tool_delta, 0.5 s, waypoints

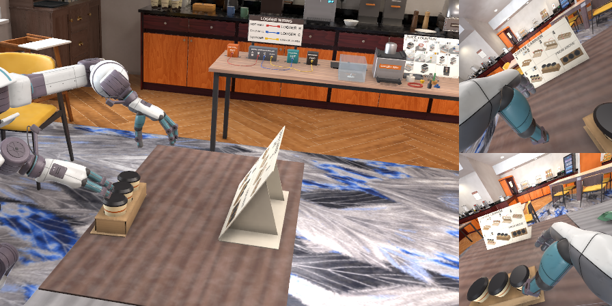R -364 727 1465, 35 64 68, 89 -1 -46, 97, tips 22 -1 153, 30 116 155, 6 116 155. L -224 742 1873, 19 98 -2, -98 19 9, 100, tips 22 2 153, 30 -118 154, 5 -119 155. Base. Camera 921, 2 38 92, 100 -6 0

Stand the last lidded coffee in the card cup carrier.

done
